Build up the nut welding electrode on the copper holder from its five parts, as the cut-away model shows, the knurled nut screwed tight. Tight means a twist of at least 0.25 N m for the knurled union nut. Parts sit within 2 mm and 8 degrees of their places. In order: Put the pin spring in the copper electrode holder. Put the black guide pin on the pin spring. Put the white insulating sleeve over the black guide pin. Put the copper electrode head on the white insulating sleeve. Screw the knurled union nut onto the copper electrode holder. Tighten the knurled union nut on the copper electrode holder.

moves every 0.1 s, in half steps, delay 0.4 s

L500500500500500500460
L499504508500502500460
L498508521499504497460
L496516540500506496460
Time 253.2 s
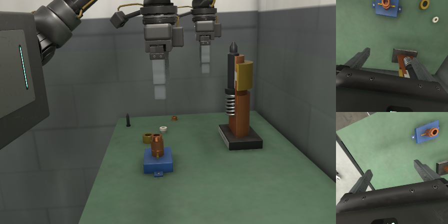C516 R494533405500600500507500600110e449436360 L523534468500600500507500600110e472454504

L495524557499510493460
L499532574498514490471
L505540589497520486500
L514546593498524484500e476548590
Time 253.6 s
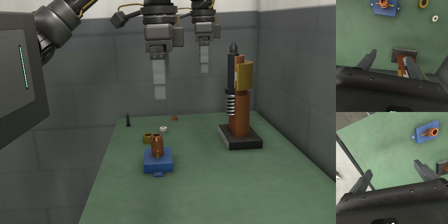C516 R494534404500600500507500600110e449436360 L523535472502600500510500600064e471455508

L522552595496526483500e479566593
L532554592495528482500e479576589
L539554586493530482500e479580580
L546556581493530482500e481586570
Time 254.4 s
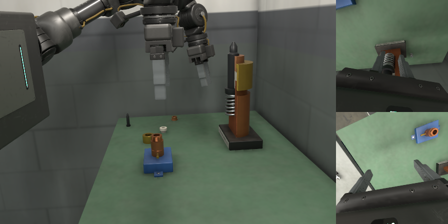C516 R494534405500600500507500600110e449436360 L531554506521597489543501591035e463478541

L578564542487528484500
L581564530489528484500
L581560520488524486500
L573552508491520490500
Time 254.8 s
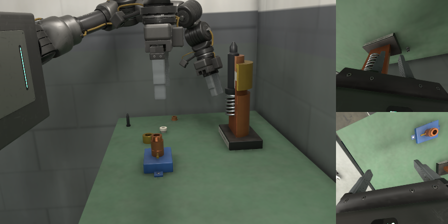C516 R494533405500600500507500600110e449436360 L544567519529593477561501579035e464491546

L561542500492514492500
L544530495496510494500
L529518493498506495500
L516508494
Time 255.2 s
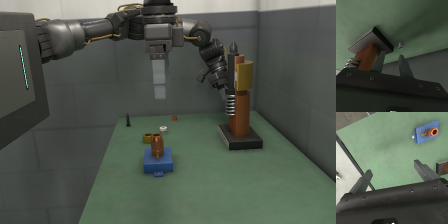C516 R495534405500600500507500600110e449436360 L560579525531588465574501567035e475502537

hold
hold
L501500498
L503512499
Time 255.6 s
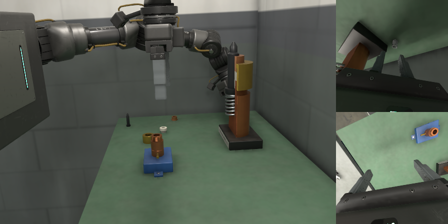C516 R494534405500600500507500600110e449436360 L566584524532586461577500563035e482509528

L505528498
L505536498
L504534500
L503526499
L498518499
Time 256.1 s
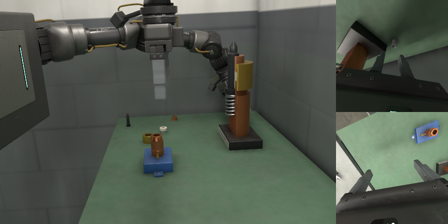C516 R494533405500600500507500600110e449436360 L567586524532586461577500563035e483511527

L500506500
hold
L500500500
L500500500500500500465
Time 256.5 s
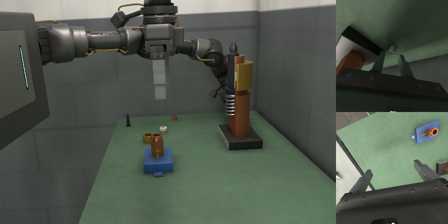C516 R495534405500600500507500600110e449436360 L568592524532586461577500563035e484516525

hold
hold
L498500499
hold
hold
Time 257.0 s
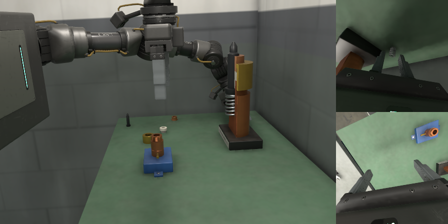C516 R494534405500600500507500600110e449436360 L568593524532586461577500563035e484516525

hold
hold
L499486502
L495472502500504500500
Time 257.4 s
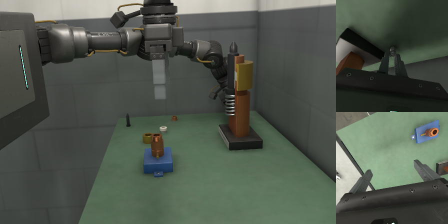C516 R494534405500600500507500600110e449436360 L567593524532586461577500563015e484516525

L476458505500518500500
L451452503499534502500
L428446491499546502500
L413444475499554502500e470438539
L404448461497558501500e470448535
L401452451497558501500e470458529
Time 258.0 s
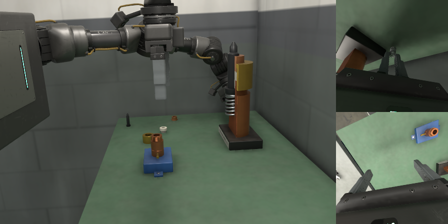C516 R495534405500600500507500600110e449436360 L564587525529586459582500557015e482510529

L403458443499556502500e472462525
L405462442501554503500e477468518
L407466438499554502500
L409468434499554502500
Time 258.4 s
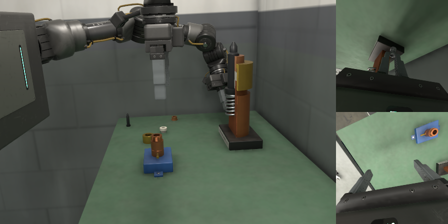C516 R494533405500600500507500600110e449436360 L547576519512586451597500523015e474499537

L411472429499552502500
L412474427499550502500
L416476427499550502500
L418478423500550500500
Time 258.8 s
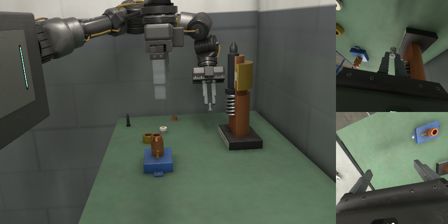C516 R494534405500600500507500600110e449436360 L528569508493586450599500486015e469492541

L423482421500548500500e508474482
L426486418499546502500e516476472
L429488413499546502500e525478463
L436492411499544502500
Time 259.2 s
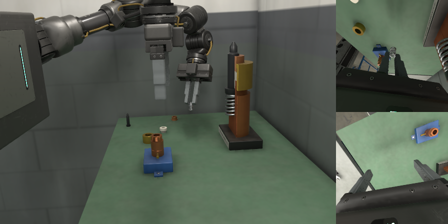C516 R494533405500600500507500600110e449436360 L511564493476586456588500453015e467487541

L443496410499542502500
L452500414499538502500
L466502427500532500500
L478504440498524499500
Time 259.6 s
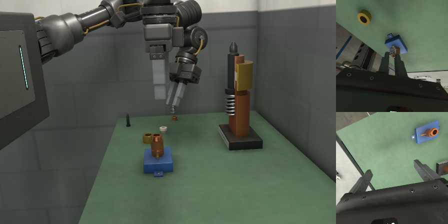C516 R494534405500600500507500600110e449436360 L496561477463586466568500427015e472483535

L487506460498514499500
L493504475499508502500
L497502488500504500500
hold
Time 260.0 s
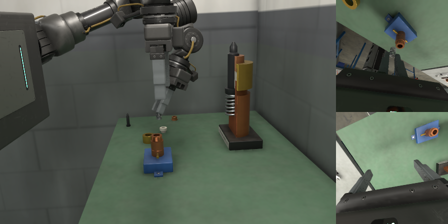C516 R494534405500600500507500600110e449436360 L487561460456586476548501412015e479482523

hold
hold
hold
hold
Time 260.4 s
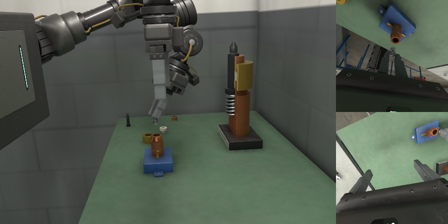C516 R494534405500600500507500600110e449436360 L486562456454586478543500410015e481482520

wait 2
L500498500
L502506501
L504522500
L503532497
L503532497
L501528498e506510496
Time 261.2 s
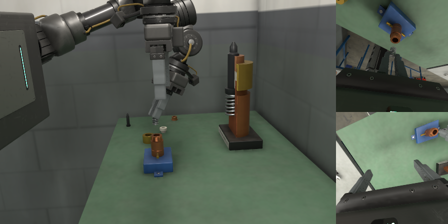C516 R494534405500600500507500600110e449436360 L486562456454586478543500410015e481482520

L500524500
L498518499
hold
L500508500
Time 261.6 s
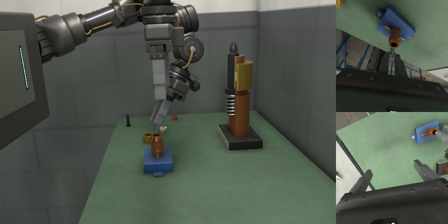C516 R495534405500600500507500600110e449436360 L487568455454586478543500410015e483486519

hold
hold
L502504501500486500500
L502502501500472500500
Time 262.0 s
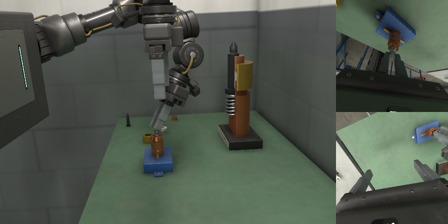C516 R494533405500600500507500600110e449436360 L487570455454586478543500410015e483486519

L500500500500466500500
L500500500500464500500
L501500498500464500500
L503500497500466500500
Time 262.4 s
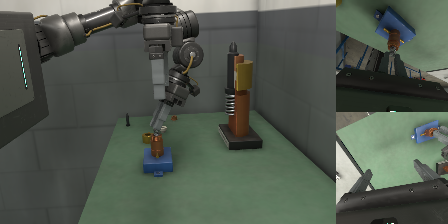C516 R494534404500600500507500600110e449436360 L487570455455586476548500412015e482488522

L503500499500466500500
L504502502500466500500
L501504503500466500500
R500500500 L500506500500468500500
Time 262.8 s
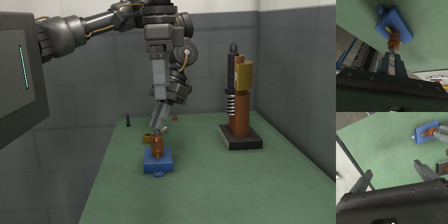C516 R494533405500600500507500600110e449436360 L487570455463586465568500427015e478491530

L500508500502478501500
hold
hold
L499508502
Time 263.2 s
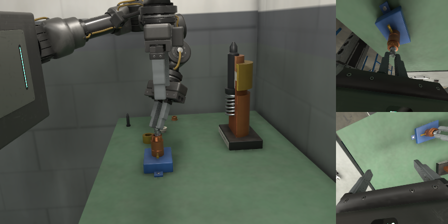C516 R494533405500600500507500600110e449436360 L487570455472586457583499445015e473495538

hold
L497506501500508500500e505494493
L498502499502520501500e516486479
L497500501502532501500
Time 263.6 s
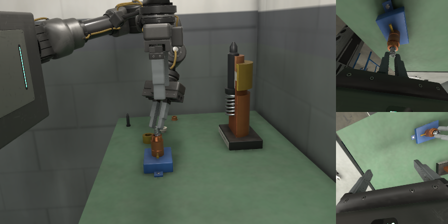C516 R494533404500600500507500600110e449436360 L487570455475586455587500451015e472495538

L497500501502536501500
L497500503500536500500
L500500504500534500500
L504500502500534500500
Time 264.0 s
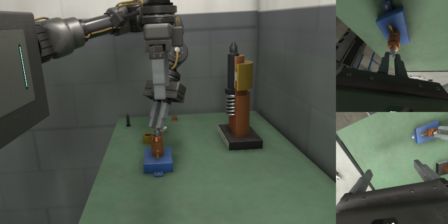C516 R494533405500600500507500600110e449436360 L487570455470586459581500441015e475493535

L503502497501534498500
L500504496501536498500
L496506498500536500500e521478452
L497508501500526500500
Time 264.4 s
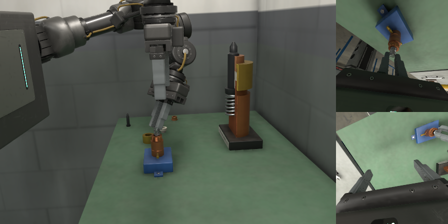C516 R494533405500600500507500600110e449436360 L487570456461586467564500423015e479491528

L497508501500514500500
hold
hold
hold
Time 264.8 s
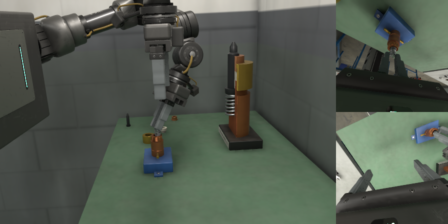C516 R494533404500600500507500600110e449436360 L487570455454586477544500410015e483486520

L497502501
L497496501
L497494501
L498494499
hold
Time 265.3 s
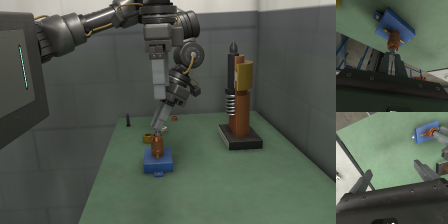C516 R494533405500600500507500600110e449436360 L487570455454586478543500409015e483486519

hold
hold
hold
L500504500
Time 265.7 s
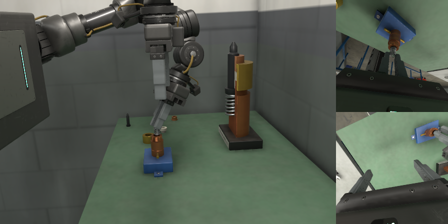C516 R494533405500600500507500600110e449436360 L487570455454586478543500410015e483486519

L498508499
L498510499
L500508500
L500508500
hold
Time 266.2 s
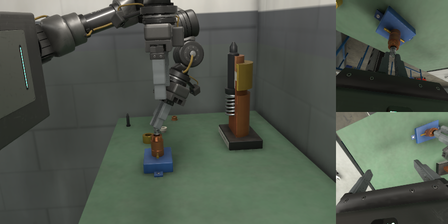C516 R494533405500600500507500600110e449436360 L487570455454586478543500410015e483486519

hold
hold
L500508500
L500516500500500500511
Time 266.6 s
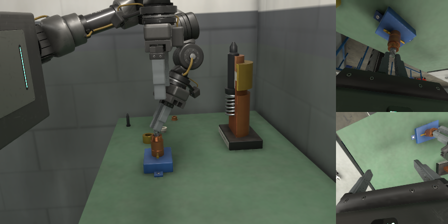C516 R494533405500600500507500600110e449436360 L486571455454586478543500410015e484487519

L500514500
L500506500
hold
L498498499
L499486502
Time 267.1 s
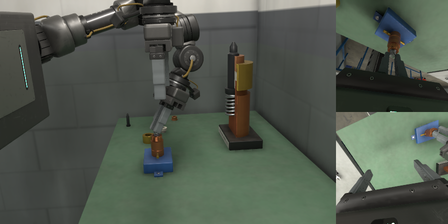C516 R494533405500600500507500600110e449436360 L486573455454586478543500410015e484488519

L498472506500502500500
L497456518500506500500
L493450532500510500500
L488456547500514500500
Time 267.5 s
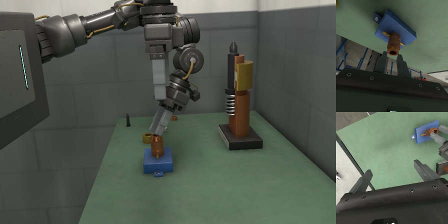C516 R494533405500600500507500600110e449436360 L486574455454586478543500410026e484488519

L485470555500518500500
L489482550502514501500
L492488538502510501500
L496494520
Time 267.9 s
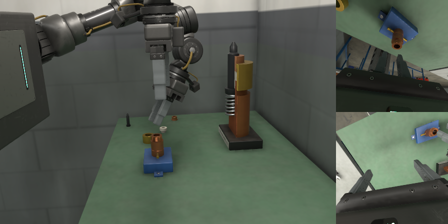C516 R494533405500600500507500600110e449436360 L486565460453586480538500408026e480482522

L498496510
hold
hold
hold
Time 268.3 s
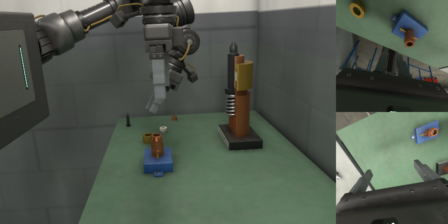C516 R494533405500600500507500600110e449436360 L483561469452586485530500405026e477479525

B499500504
B496500516
L498500499 B492500533
R496498505 L494500504 B488499549
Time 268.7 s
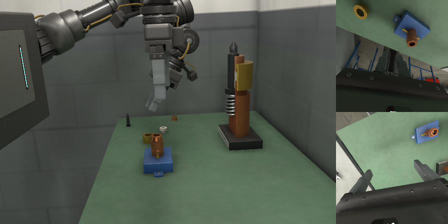C516 R494533405500600500507500600110e449436360 L483561470452586485530500404026e477478525

B486499562
R495498507 B484499569
B483499571
B483499569
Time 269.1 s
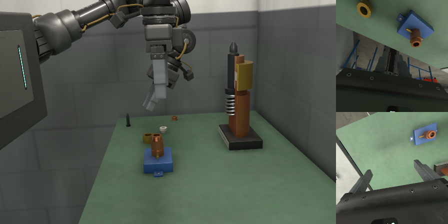C516 R493534411500600500501500600110e450436366 L478561476452586483535501406026e464478533

B486499561
B488499549
L503500499 B492500534
R503502497 B496500516
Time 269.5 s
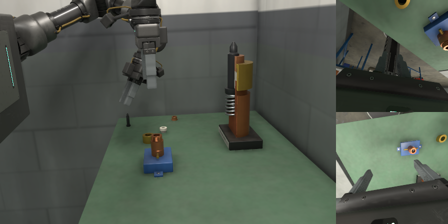C516 R484534434500600500481500598110e451436381 L456561494457586473553500415026e431479547

hold
R507502494 L506500496
hold
hold
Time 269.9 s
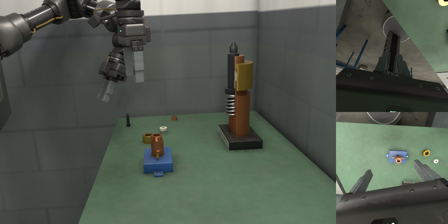C516 R475533447500600500469500595110e451436389 L440561503461586468564500423026e413479552

hold
L503504514501506498507
L509510530503512497500
L515516550505522493500
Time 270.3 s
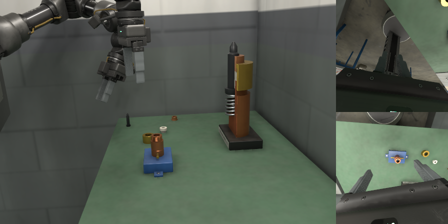C516 R476534447500600500469500595110e451436389 L441561503461586468564500423026e414478552

L519520567507532490500
L525526589509546484500
L529530604509558480500
L533536610508566477500e507488488
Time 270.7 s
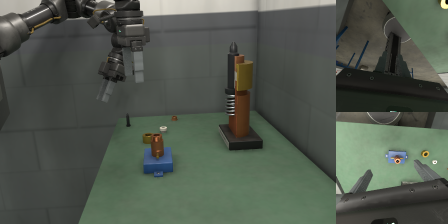C516 R476534447500600500469500595110e451436389 L442562507460587471559500419033e415478551

L535540606506568476500
L530542591503560477500
L525542574502550481500
L517536551500536485500e487530525
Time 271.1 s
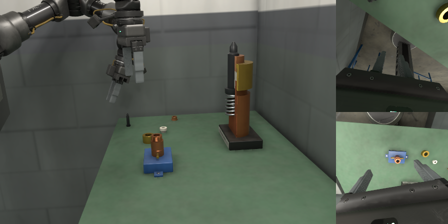C516 R476534447500600500469500595110e451436389 L447568526464593489528499404033e418475548

L513528532500526489500e488530523
L506518516501514494500e492518514
L504510506
L502504501501502498500
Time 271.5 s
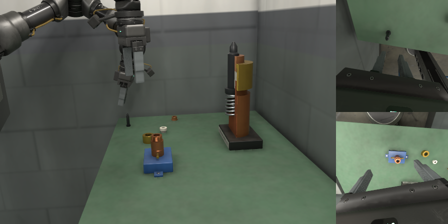C516 R476534447500600500469500595110e451436389 L453576543475597502490499401033e416479550

hold
hold
hold
L502518496
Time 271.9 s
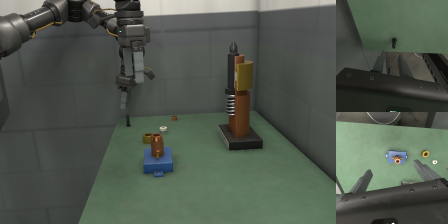C516 R476534447500600500469500595110e451436389 L454579546479598504481500402033e415481552

L505538493e512530503
L506550496e514550508
L505550498e512546507
L503538499
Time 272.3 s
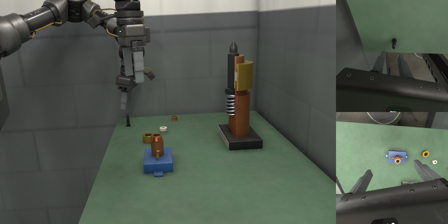C516 R476534447500600500469500595110e451436389 L454580546480598504480500402033e415482552

L500524500
L498510499
hold
hold
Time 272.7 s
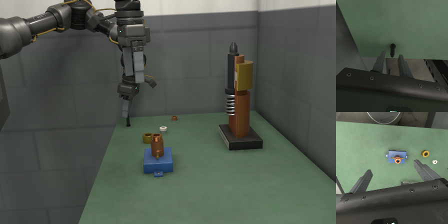C516 R476534447500600500469500595110e451436389 L455590545479598504480500402033e418490553

L500500500500500500467
hold
hold
hold
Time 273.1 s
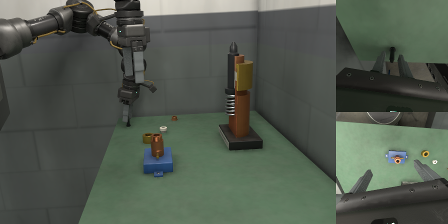C516 R476534447500600500469500595110e451436389 L455592545480598504480500402033e418491553

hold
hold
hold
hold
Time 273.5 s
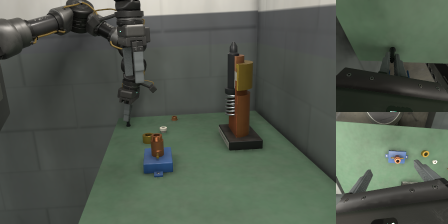C516 R476534447500600500469500595110e451436389 L455592545480598504480500402010e418491553

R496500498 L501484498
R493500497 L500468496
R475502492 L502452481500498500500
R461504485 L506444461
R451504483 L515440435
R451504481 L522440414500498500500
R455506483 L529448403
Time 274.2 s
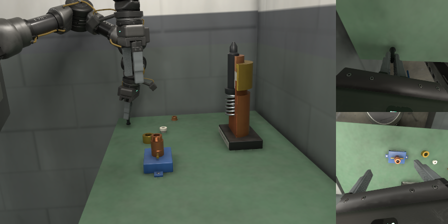C516 R475534446500600500469500595110e450436388 L455588545480598504481500402011e417488553

R460506487 L532454401e543466447
R462506488 L534460397499498502500e547466437
R464504489 L534464395e546460428
R464504487 L534466395e545466426
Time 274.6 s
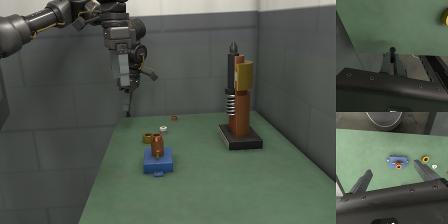C516 R465535443500600500469500595110e448433385 L459576531480598504482500402010e422481547

R465504489e501498492 L537468394e545474426
R466504488e511502490 L538474397498498499500e542486427
R467504490e510502491 L538478397
R465506489 L539480395500498500500
